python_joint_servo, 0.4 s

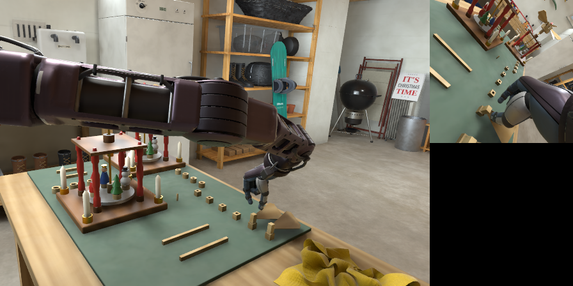R joints 82 64 -107 50 143 -61 -96, 509 -448 78, 9 -5 -99, 50 86 0, 11, tips 12 22 105, 13 56 106, 6 37 62, -8 34 55, -18 33 50. Torso joints 622. Base. Camera -209 -584 422, 91 32 -26, 34 -94 6
arm.servo_j([1.431, 1.124, -1.861, 0.867, 2.502, -1.063, -1.673])
arm.gripper.move(0.011)
arm.move_thumb(0.012, 0.022, 0.105)
arm.move_index(0.013, 0.056, 0.106)
arm.move_middle(0.006, 0.037, 0.062)
arm.move_ring(-0.008, 0.034, 0.055)
arm.move_little(-0.018, 0.033, 0.050)
torso.move(0.622)
base.move(0.000, 0.000, 0.000)

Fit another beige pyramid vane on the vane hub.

arm.servo_j([1.332, 1.077, -1.823, 0.786, 2.548, -1.050, -1.743])
arm.move_middle(0.006, 0.037, 0.061)
